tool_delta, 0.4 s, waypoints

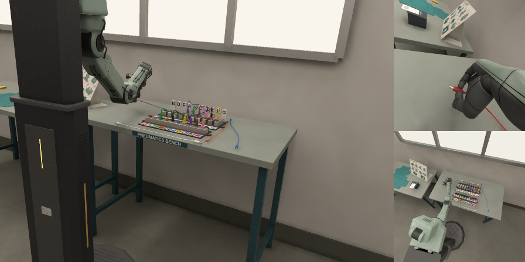R -382 476 1980, -7 99 -10, -42 6 90, 0, tips 23 42 128, 25 66 130, 8 53 77, -13 50 69. Base. Camera 1400, 2 31 95, 100 -7 0

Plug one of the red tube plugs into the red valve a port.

R498498416513461520500t502516491i503484490m500501499r500501499 B500500500
